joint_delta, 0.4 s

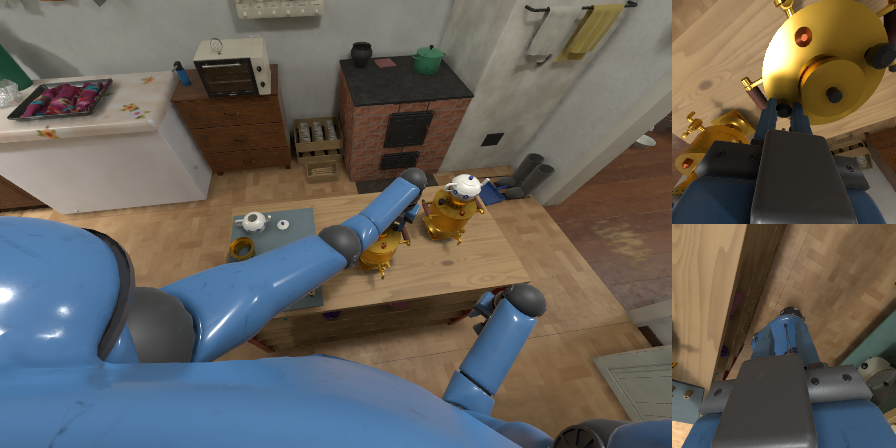R joints 26 -5 112 0 -103 5, 384 -364 170, 7 -4 -100, -52 -85 -1, 32. L joints -28 49 40 0 -89 -169, 625 -71 225, 0 0 -100, 29 96 0, 23. Torso joints 832. Base. Head 14 56. Camera 98 18 947, 55 14 -83, 25 -97 0

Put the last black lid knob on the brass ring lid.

R500499501500500500500 L499498502500500504515 B500500500
